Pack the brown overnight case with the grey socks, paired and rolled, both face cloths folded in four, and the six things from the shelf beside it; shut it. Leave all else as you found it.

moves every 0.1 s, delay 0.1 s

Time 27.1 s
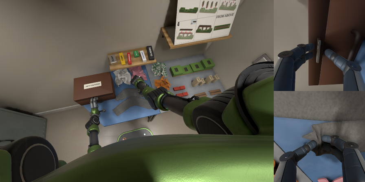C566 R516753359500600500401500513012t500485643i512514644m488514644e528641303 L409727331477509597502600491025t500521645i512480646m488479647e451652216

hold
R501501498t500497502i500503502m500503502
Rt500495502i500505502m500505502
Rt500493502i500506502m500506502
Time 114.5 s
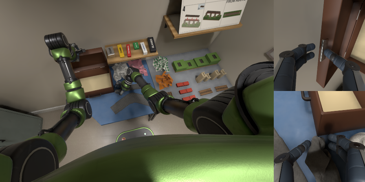C566 R459727355434575505489484598040t500471646i512528647m488528647e532648299 L399651389481563575515578439021t500520645i512482646m488482647e430643285

L499498505
L499498505499500500500
L499498506499500500500
L499498506499500500500
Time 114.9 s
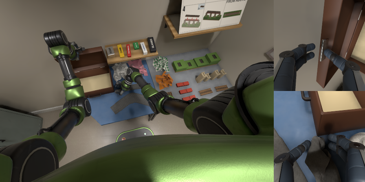C566 R459727355434575505489484598040t500471646i512528647m488528647e532648299 L399650391481564574515577438021t500520645i512482646m488482647e429641287

L499499506498500500500
L499498506
L500498506499500500500
L500498506499500499500
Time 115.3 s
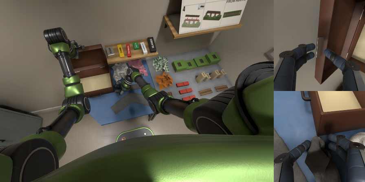C566 R459727355434575505489484598040t500471646i512528647m488528647e532648299 L398650394481565573515576436021t500520645i512482646m488482647e428639290

L499498506499500499500
L499498506
L499498506499500500500
L499499506498500500500
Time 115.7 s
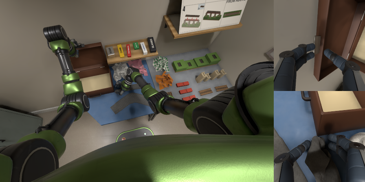C566 R459727355434575505489484598040t500471646i512528647m488528647e532648298 L397650396482566573516575436021t500520645i512482646m488482647e428637292

L499499506
L499499506
L499499506499500500500
L499498506
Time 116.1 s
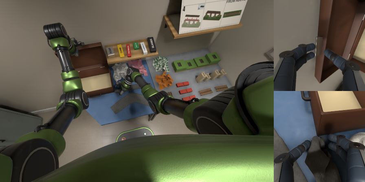C566 R459727355434575505489484598040t500471646i512528647m488528647e532648298 L397650399482568571516574434021t500520645i512482646m488482647e427634294

L499498506
L499499506
L499500505
L499499505
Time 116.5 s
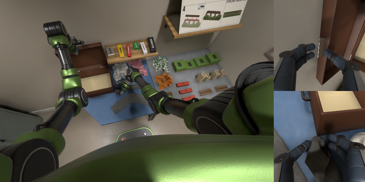C566 R459727355434575505489484598040t500471646i512528647m488528647e532648298 L396650401482568571516573434021t500520645i512482646m488482647e426632297

L499499506
L499499506
L499499506
L500500505
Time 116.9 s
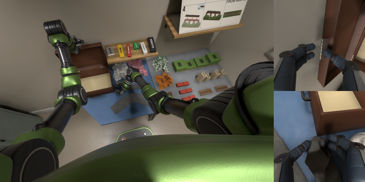C566 R459727355434575505489484598040t500471646i512528647m488528647e532648298 L395650404482568571516573434021t500520645i512482646m488482647e426631298

L500499503
hold
hold
hold
L500500500
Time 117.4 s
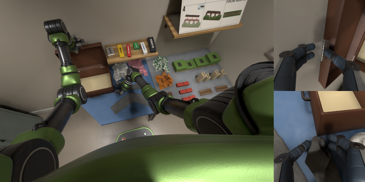C566 R459727355434575505489484598040t500471646i512528647m488528647e532648298 L395650405482568571516573434021t500520645i512482646m488482647e426629299

L500500502
L500501504
L500501505501500500500
L499501506
L499502506
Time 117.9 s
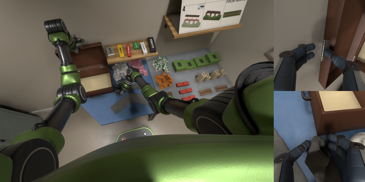C566 R459727355434575505489484598040t500471646i512528647m488528647e532648299 L395650406482568571516573434021t500520645i512482646m488482647e425629300

L499502506
hold
hold
L501499500t500501501
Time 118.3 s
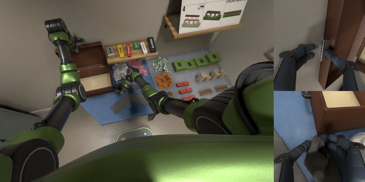C566 R459727355434575505489484598040t500471646i512528647m488528647e532648299 L394651408482568571516573434021t500519645i512482646m488482647e425627301

hold
hold
L502495496t500501501i500498501m500499500
L503492491501501500500t500502500i500497500m500498500
L504491484502501500500t500502500
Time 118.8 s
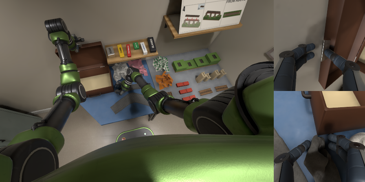C566 R459727355434575505489484598040t500471646i512528647m488528647e532648299 L395650408482568571516573434023t500521646i512481647m488481647e425627301

L506492478504500500500t500502500i500498500m500497500
L507494472506500501500t500500499m500498500
L509497466508500502500i500498500m500498500
L509499463509500502500
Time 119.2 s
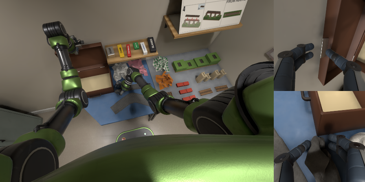C566 R459727354434575505489484598040t500471646i512528647m488528647e532648298 L397648400482564574516577438028t500524646i512479647m488479647e427633296

L509500462509500502500t500501500i500498500m500498500
L509501464508500502500
L509502466i500499500
L509505469i500499500
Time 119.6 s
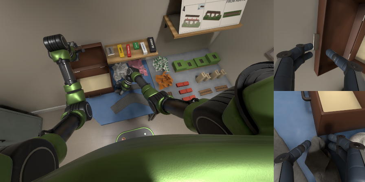C566 R459727355434575505489484598040t500471646i512528647m488528647e532648299 L399648388481556581514583446030t500524646i512477647m488477647e430644283

L509508470t500501500i500499500m500499500
L509514471i500499500
L510518471499500499500t500501500i500499500m500499500
L510521471
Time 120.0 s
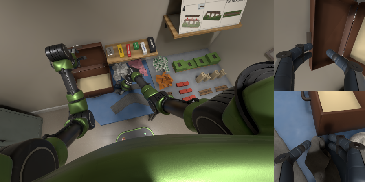C566 R459727355434575505489484598040t500471646i512528647m488528647e532648299 L402651378480555581513583446032t500525646i512476647m488476647e433650273

L510523472498500499500t500501500i500499500m500499500
L510526473
L510527475498501500500t500501500i500499500m500499500
L510527476
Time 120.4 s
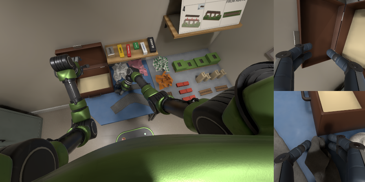C566 R459727355434575505489484598040t500471646i512528647m488528647e532648299 L406660369481557580514582445034t500526646i512475647m488475647e436654263

L510527476498500500500
L510526477497500499500
L510525478496500499500
L510525479494500499500
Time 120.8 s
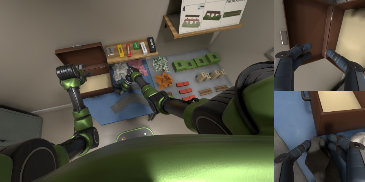C566 R459727355434575505489484598040t500471646i512528647m488528647e532648299 L409669361482559578514581443035t500526646i512475647m488475647e439657253

L511525479494500499500
L511526480493500499500
L511527481493500498500
L511528482493500498500
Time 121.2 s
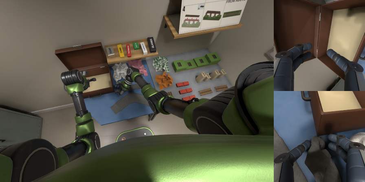C566 R459727355434575505489484598040t500471646i512528647m488528647e532648299 L412678355482565574515576437035t500526646i512475647m488475647e441658247

L511528483493500498500
L510527484494500499500
L510526485494500499500
L509522488495500499500
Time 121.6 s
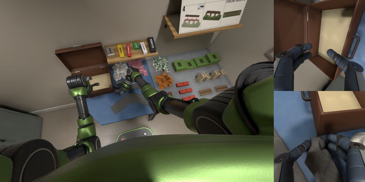C566 R459727355434575505489484598040t500471646i512528647m488528647e532648299 L416688349484571569517571431035t500526646i512475647m488475647e443658243

L507516492496500499500
L504510495
hold
hold
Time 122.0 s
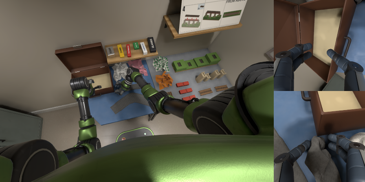C566 R459727355434575505489484598040t500471646i512528647m488528647e532648299 L418694347484574565518567428035t500526646i512475647m488475647e443659240

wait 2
R501502499i500499500m500499500
R501505499t500501500
R501508498
R501510498i500499500
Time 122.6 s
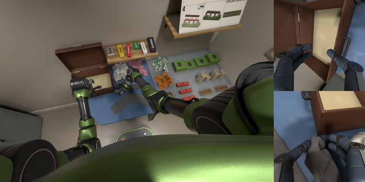C566 R459728355434575505489484598039t500472646i512528647m488528647e531648299 L418694346484574565518567428035t500526646i512475647m488475647e444659240

R501511498t500501500i500499500m500499500
R501510498
Rm500499500
hold
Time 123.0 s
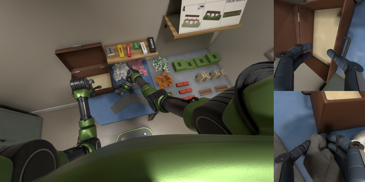C566 R459732354434575505489484598037t500472646i512527647m488527647e531647301 L418694346484574565518567428035t500526646i512475647m488475647e444659240

R500500499
Rt500502500i500497500m500497500
Rt500504499i500497499
Rt500508498i500494499m500494499
Rt500511497i500492498m500493498
Rm500493498
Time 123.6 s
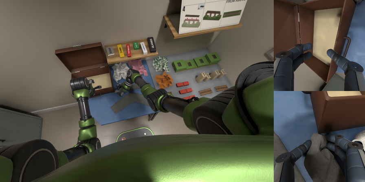C566 R459732354434575505489484598031t500476645i512524646m488524646e530647302 L418694346484574565518567428035t500526646i512475647m488475647e444659240

Rt500507499i500494499m500494499
Rt500505499i500495499m500495499
Ri500496499
Rt500504499i500496499m500496499
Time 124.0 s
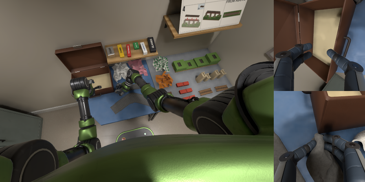C566 R459732354434575505489484598013t500486643i512516645m488516645e530647302 L418694346484574565518567428035t500526646i512475647m488475647e444659240

Ri500496500m500497500
Rm500497500
Rt500502500m500497500
Rt500502500i500497500m500497500
Rt500503500
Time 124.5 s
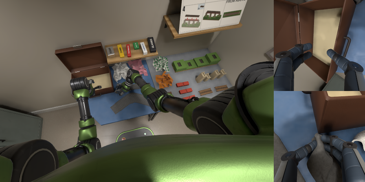C566 R459732354434575505489484598005t500490642i512512645m488512644e530647302 L418694346484574565518567428035t500526646i512475647m488475647e444659240

Rm500497500
Rt500503499i500497499
Rt500504499i500496499m500496499
hold
hold
Ri500496499
Rt500504499m500496499
hold
hold
Rt500505498i500495498
hold
hold
hold
Rm500495498
R501499499
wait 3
R501498499
R500496499
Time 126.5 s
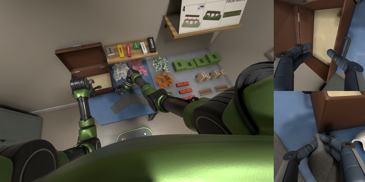C566 R459732354434575505489484598002t500491643i512510645m488510645e530647301 L418694346484574565518567428035t500526646i512475647m488475647e444659240

R499494500
R499493500
R499493500
R499493499m500496499
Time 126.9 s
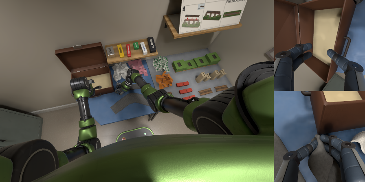C566 R459731355434575505489484598002t500491643i512510645m488510645e531647301 L418694346484574565518567428035t500526646i512475647m488475647e444659240

R499492500
R499492500
R499492500
R499492500500500501500
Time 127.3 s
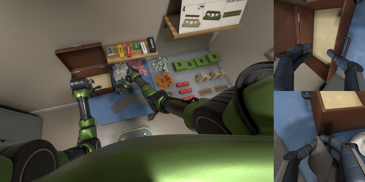C566 R458728355434575505489484598001t500491643i512509645m488509645e531648300 L418694346484574565518567428035t500526646i512475647m488475647e444659240

R500492501i500496499m500496499
R500492501
R501492501
R501492501t500505499i500497499
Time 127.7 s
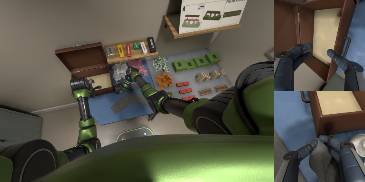C566 R458726355434575505490484598000t500492643i512508645m488509645e531648300 L418694346484574565518567428035t500526646i512475647m488475647e444659240

R501492500
R500491501i500497499m500496498
R501500499t500506498i500496499m500495498
R501503498
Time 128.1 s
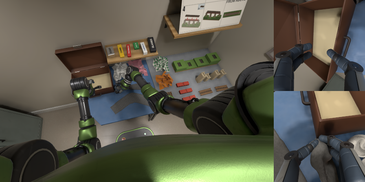C566 R458724356434575505489484598000t500492644i512507645m488509646e532648299 L418694346484574565518567428035t500526646i512475647m488475647e444659240

hold
Rm500494498
hold
R501499499
Rt500512494i500491496m500490496 L502500499
R501499499t500520488i500485492m500483491 L504501500499500500500
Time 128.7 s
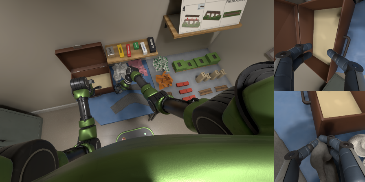C566 R458725355433575505490484598000t500493644i512507645m488509646e531648299 L418694346484574565518567428035t500526646i512475647m488475647e444659240

R501500498t500523486i500482491m500480490 L507502501498500500500
R501501498 L510503502497500499500
R501501497 L513505502496500499500
R502501497 L515507502495500499500
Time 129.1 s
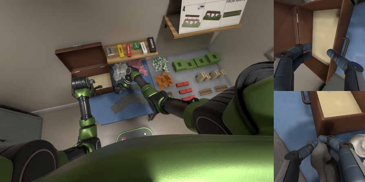C566 R458726355434575505490484598000t500494643i512506645m488508645e531648299 L419695347485575564518566427035t500526646i512475647m488475647e444659241

R502502497 L515508502495500499500
R502502497 L515508503495500499500
R501503496 L515509502495500499500
R501503496499500499500 L514509502495500499500
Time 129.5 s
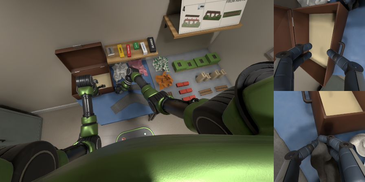C566 R458726354433574505490484598000t500494643i512506645m488508645e532648299 L424698348485579559519561423035t500526646i512475647m488475647e443658244

R501503496 L513510502495500499500
R501503496 L511510503495500498500
R502503496 L511511502495500498500
R502504495 L510511502495500499500
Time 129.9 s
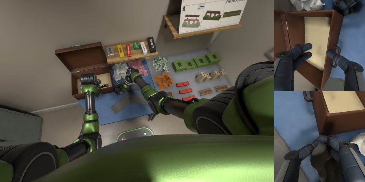C566 R458728353434575504489485598000t500494643i512506645m488508645e531648299 L429702349486583555520556420035t500526646i512475647m488475647e443658248

R502504496 L510511501495500499500t500499500
R501504495 L509511501495500499500
R501504496 L508512501495500499500i500501500m500501500
R501504495 L507512502495500499500
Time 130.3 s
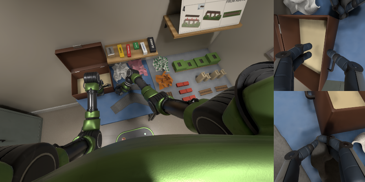C566 R459729352434575504489485598000t500494643i512506645m488508645e532649298 L432706349488586549521551416034t500526646i512475647m488475647e443657251

R501504495 L507513502495500499500t500499500
R502504495 L506514501495500498500i500501500m500501500
R502504495 L506514501495500498500i500501500m500501500
R502504495 L505514501495500498500
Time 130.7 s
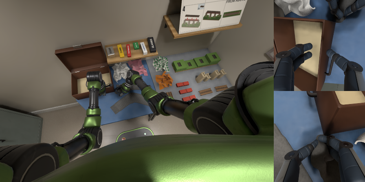C566 R459731351434575504489485598000t500494643i512506645m488508645e532649297 L434711350489589544521545413032t500525646i512476647m488476647e443657255

R501504495 L504513500496500499500
R501503495 L503511500497500499500
R501502496 L502507500498500500500
R501501497
